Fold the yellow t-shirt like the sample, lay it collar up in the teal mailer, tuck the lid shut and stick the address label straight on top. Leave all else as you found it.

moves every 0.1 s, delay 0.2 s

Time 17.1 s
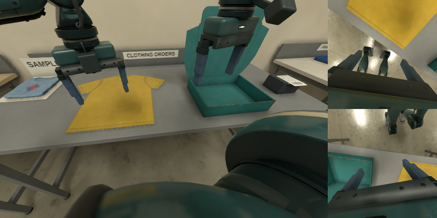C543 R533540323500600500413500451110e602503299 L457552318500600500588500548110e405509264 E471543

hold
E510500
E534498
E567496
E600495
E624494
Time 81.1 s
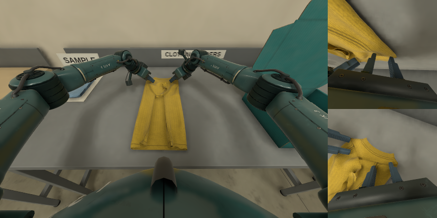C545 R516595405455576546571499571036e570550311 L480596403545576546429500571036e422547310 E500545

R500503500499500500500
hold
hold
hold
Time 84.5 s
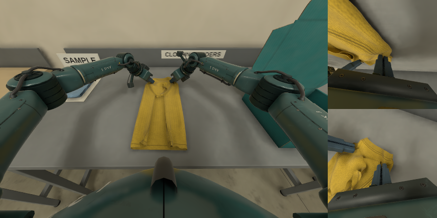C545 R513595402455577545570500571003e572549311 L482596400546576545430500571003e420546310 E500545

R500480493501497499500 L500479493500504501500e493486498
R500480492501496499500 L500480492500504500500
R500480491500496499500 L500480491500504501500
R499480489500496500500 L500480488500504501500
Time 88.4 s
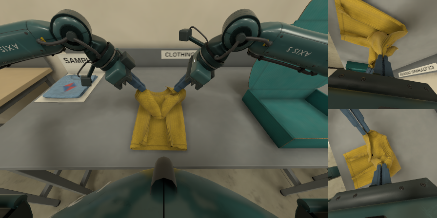C545 R511561334449582526525486596003e606530294 L481562334551582525475487596003e386526288 E500545

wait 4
R501506488500497499500 L499506489501502501500e496498495
R501512476501495498500 L498512477501505502500
R502516472501494498500 L497516472502506502500
R502517474501495498500e508502493 L497517475501506502500
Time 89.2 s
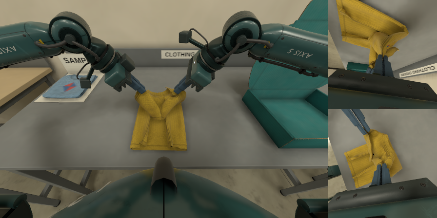C545 R511564330450583524522485596003e607531292 L481564329551583524478485596003e384526286 E500545

R502518477501495498500 L498519477501505502500
R502518478501495498500 L498519479501505503500
R502519480501495498500 L498519481501505503500
R502520482501495498500 L498519483501505502500
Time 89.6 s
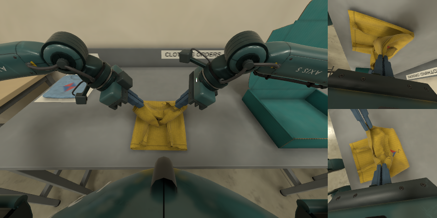C545 R512571320450584522515483597003e610533290 L480572319550584522485483597003e381529283 E500545

R502519484501495498500 L497520484501504502500
R502519486500496498500 L497520486500504502500
R502519488501496498500 L498519488500504502500
R501519489501496498500 L499519490501504502500
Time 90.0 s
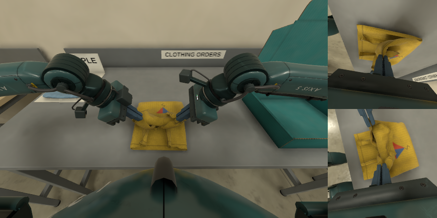C545 R512579313451585520508481598003e612536289 L479580313549585520492481598003e379532281 E500545

R500518491501496498500 L499518491501504502500e500502500
R500518492501497498500 L499517493501503502500e501503501
R500517494501497499500 L500517494501503501500e500505501
R499515495500497499500 L500516495501502501500
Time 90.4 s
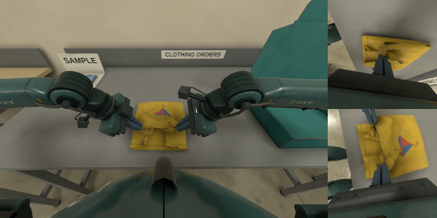C545 R513587309453586519502479598002e612539289 L478587309548586519498480598003e379534281 E500545

R500510497 L500510497
R500504499 L500504499500501501500
hold
hold
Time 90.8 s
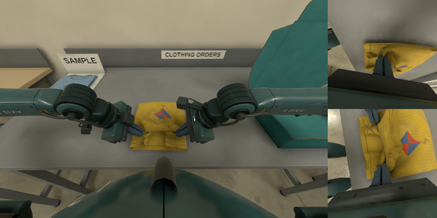C545 R512591307453586518500479598002e612542289 L478592307547586519500479598003e379536282 E500545

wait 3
R500501499501500500510 L500501499500500500510
R500501498501500500513 L500501498500500500513
R501501497 L499501497
R502500497500500500503 L498500496
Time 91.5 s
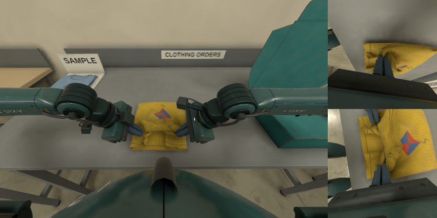C545 R512592307453586519500479598011e612542289 L478592307547587518500479598011e379536282 E500545

R504499495 L496499495
R505496495 L495496495
R508489497 L493489496
R510483500499500500500 L491483500500500500503
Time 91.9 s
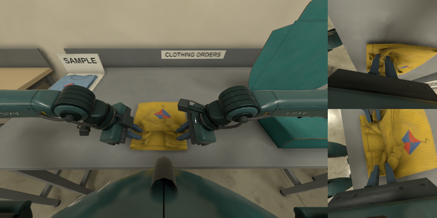C545 R514591305453586519500479598018e613542288 L477592306547586518500479598016e378536280 E500545

R506477508498500501500 L493478508498500499500
R500476517496500501500e499487501 L498475517496500498500
R492480529495500502500e489490511 L505479529495501497500
R487487537495500502500e482495518 L511486538495501498500
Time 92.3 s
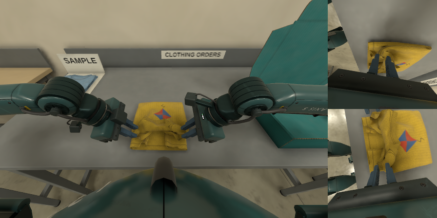C545 R516583307452586517500480598018e615538286 L474584307548586517500481598019e376533277 E500545

R484499544495500501500e477501523 L515498544495500499500
R484509545495500500500 L515508545495500499500
R487519539496500500500 L511518540496500499500
R490525531498500500500 L508524532498500500500
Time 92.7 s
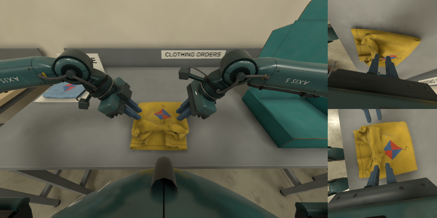C545 R511580323450586511500488599018e607537294 L479580323550586510500488599019e384532288 E500545

R494527519 L505525519e510508511
R496524510 L503523509e506505506
R498515503 L501514503
R499506500500500501500
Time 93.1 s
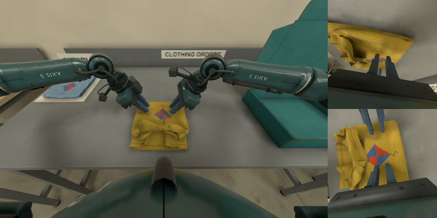C545 R508589334451587507500491600018e601542298 L482589334550586507500491600019e390536293 E500545

hold
R501500500500500500500 L500500500
hold
hold
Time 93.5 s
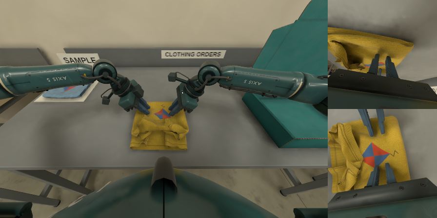C545 R508592335450586508500491600018e601543298 L482592335550586508500491600019e390536293 E500545

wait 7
R499500496 L499500496499500500500
R497500492 L499499492
R497500488 L499499488
R497500485499500500500 L499498485
R498500483 L498498482499500500500
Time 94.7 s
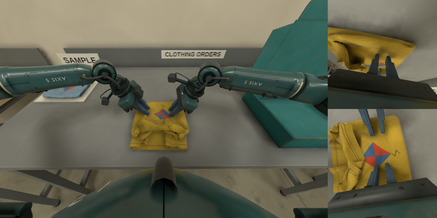C545 R507592333450586508500491600018e602543298 L482591333550586507500492600019e389536292 E500545

R498500481499500500500 L498498481
R499499479499500500500 L499497480499500500500
R500497478498500500500 L499496479499500500500
R501496478e506495496 L499495478498500500500
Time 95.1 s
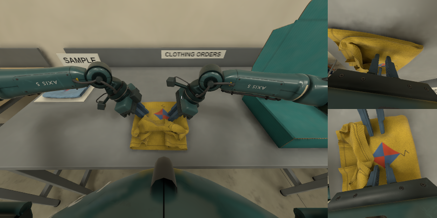C545 R506592325450587507500492600018e603543297 L481591325550586506500492600019e386536289 E500545

R501495478e505494496 L499495478
R502495479498500500500e506495495 L499496479498500500500
R502496480 L499497480
R501497482498500500500 L499497482498500500500
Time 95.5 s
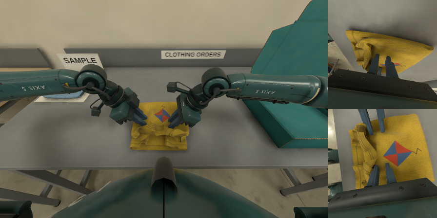C545 R506591316450587505500494600018e605541295 L481589316550586505500494600019e383535286 E500545

R501496484498500500500 L499497484498500500500
R502496487 L499499487498500500500
R502497490499500500500 L500499490
R501499495 L500500494
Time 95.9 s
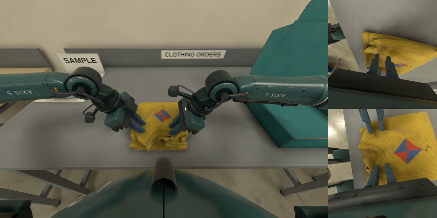C545 R506589309450587503500497600018e607540294 L481587309550587503500497600019e381535284 E500545

R500500498
hold
L500500500
R500500501 L500499501
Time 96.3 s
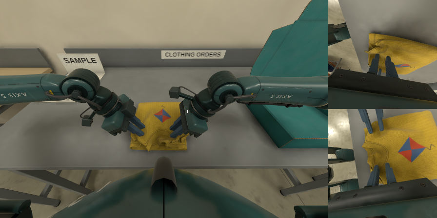C545 R507588307450587502500497600018e607540294 L481587307550587502500498600019e381535284 E500545

R501496504499500500500 L499496505499500502500
R503492509499500499504 L498493509499500504503
R505489514 L497491513499500505500
R506488517499500499505 L496490517499500506507
R507489521 L496491521499500507500
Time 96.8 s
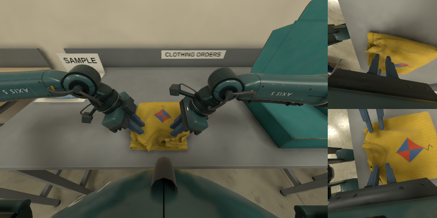C545 R508586309451587501500498600022e607539294 L480585309547588501500499600022e383533286 E500545

R507492525499500499506 L496493524499500508506e515487513
R507496529498500498500 L496497529499500510500
R506499533497500498506 L496500533498500511505
R506502536497500497500 L496502537497501511500
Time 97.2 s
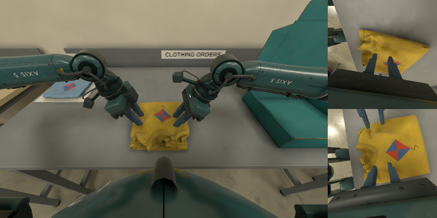C545 R511582318452588500500500600032e606538294 L478582318537593500500500600032e389528291 E500545

R506502538497500497500 L496501538497501511503
R505502536497500497500 L496502536497500511500
R505503533497500498500e485497510 L497503533497500511500
R504506529498500498500e486499509 L497505528497500510500e527496514
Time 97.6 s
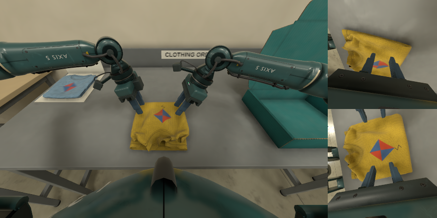C545 R513583334455589496500505600038e601539299 L477583334522597495501505600040e401526300 E500545

R503508525499500499503 L498507522498500509500
R501510520499500499500 L499510518499501508500
R501512517498500499500 L499514515499501507500
R501512514 L499513512499500506500
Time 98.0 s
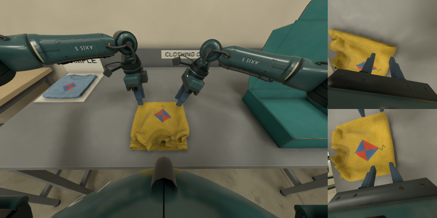C545 R515585345457590492499508600041e595540303 L476585345508599491500509600040e412526305 E500545

R501510510 L500511508499500505500
R500505505500500499500 L500506504
hold
hold
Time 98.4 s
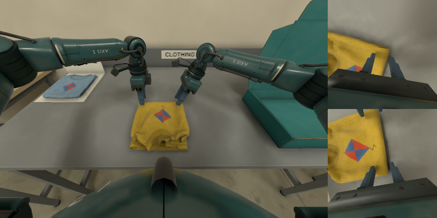C545 R515590350457590491499510599041e592542304 L475590349500599489500511599040e417527308 E500545

hold
hold
hold
R500502500 L500503500
R500505500 L500506501
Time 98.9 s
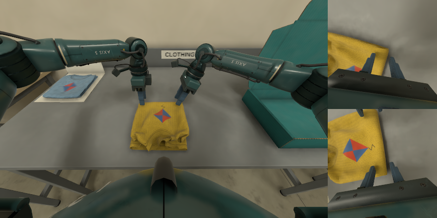C545 R515590350458590491499510599041e592541304 L475590349500599489500511599040e417527308 E500545

R500509500 L500510501
R500510500 L500511501
R500510499 L500512501
R500509499 L500512501
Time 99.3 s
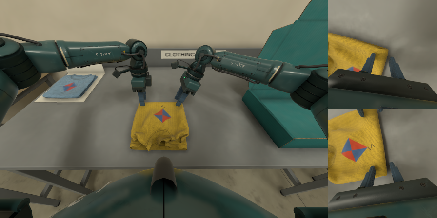C545 R515592350458590490500510599041e592543304 L475593349500599489500511599040e417529308 E500545

R500508499 L500510501
R500507500 L500507501
L500504501
L500503500
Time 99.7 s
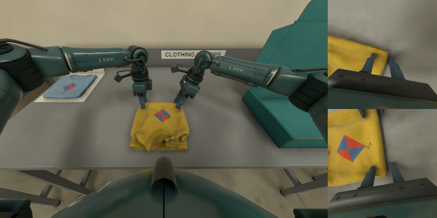C545 R515596350458590491500510599041e592544304 L475597350500599489500511599040e418531309 E500545

L500503500
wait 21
R500503499 L500502499
R500503498499500500495 L500502498500500500495
R500503497 L500502498
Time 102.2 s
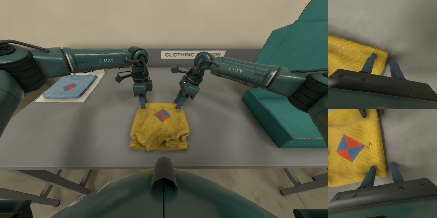C545 R515596350458590491500510599041e592544304 L475598350500599489500511599040e418531309 E500545

R500503497499500500495 L500503497499500500493
R500503497499500500500 L500503497498500500500
R500503498499500500496 L500503497498500500495
R500503497498500500500 L500502497498500500500
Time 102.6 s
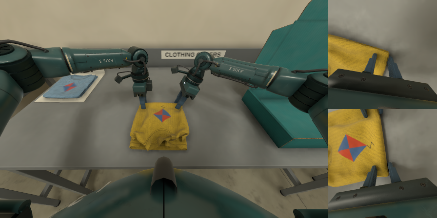C545 R515596349458590489500512599031e592545304 L475598349500599488500512599032e417531309 E500545

R500503497498500500495 L499502497498500500495
R500503497498500499500
R500503497498500499495 L500503498498500500495
R500503497498500500500 L500503497
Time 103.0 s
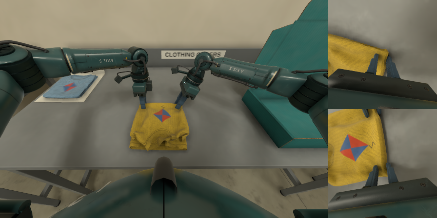C545 R515596348457590487500514599023e592545304 L475597348500599486500514599023e417531309 E500545

R501503497498500500494 L499502497498500500494
R501503497497500499500 L499502496497500500500
R500503497497500499500 L499503497497500501500
L500503498498500501500
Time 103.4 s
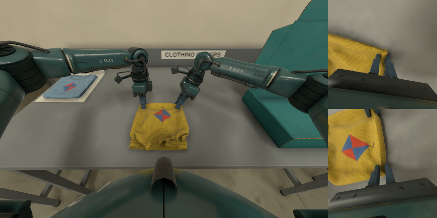C545 R515596347457589485500517599014e592545304 L475597347501599483500517599014e418532309 E500545

hold
hold
R500503499499500500495 L499502500500500500496
hold
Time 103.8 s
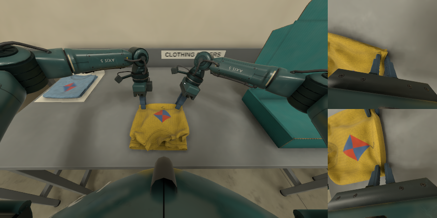C545 R515596346458589483500518598014e592545304 L476597346500598481500519598014e418532309 E500545

hold
R501503500500500499500
R501503500500500499495 L499503499499500500495
R501503500500500499495 L499503499499500500495
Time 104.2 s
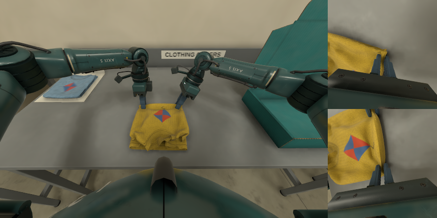C545 R515595346457589483500519598010e592545304 L476597346500598481500519598011e418532309 E500545

hold
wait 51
R500501500 L499499500
R500498499 L499495499501500500500
R500495499 L499491499
